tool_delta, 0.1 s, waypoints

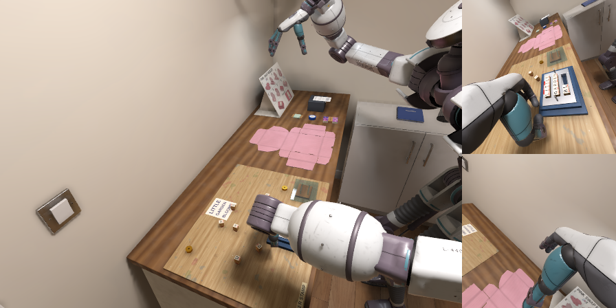R 239 268 1202, 0 100 0, -98 0 18, 119, tips 21 -14 152, 30 130 154, 6 130 155. L 85 707 541, 5 100 -4, -3 -3 -100, 10, tips 24 -37 133, 26 -80 136, 9 -54 93. Base. Camera 1644, -5 56 83, 100 8 0

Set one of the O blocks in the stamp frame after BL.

R500500500500500500500 L480508503504498458499t500500500i500500500m500500500 B500500500
